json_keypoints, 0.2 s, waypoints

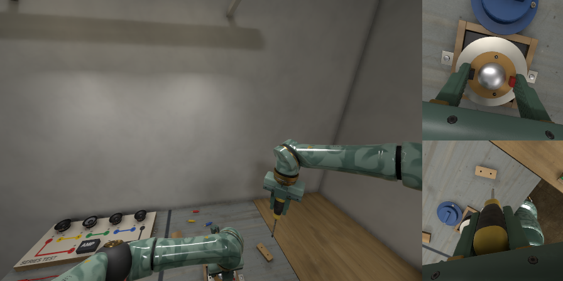R 553 -138 295, 3 -1 -100, -41 -91 0, 29. L 448 40 71, 21 9 -97, 36 -93 0, 58. Base. Camera 135 18 687, 92 18 -35, 20 -98 0
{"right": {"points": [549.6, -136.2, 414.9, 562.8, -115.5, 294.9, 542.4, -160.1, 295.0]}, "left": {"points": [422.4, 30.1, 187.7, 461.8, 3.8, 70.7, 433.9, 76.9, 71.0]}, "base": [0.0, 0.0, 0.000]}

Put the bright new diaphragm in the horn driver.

{"right": {"points": [549.5, -136.3, 415.2, 556.7, -128.8, 295.2, 548.4, -147.0, 295.2]}, "left": {"points": [422.0, 30.0, 186.0, 460.8, 4.9, 69.0, 433.8, 75.6, 69.3]}, "base": [0.2, -0.1, 0.000]}
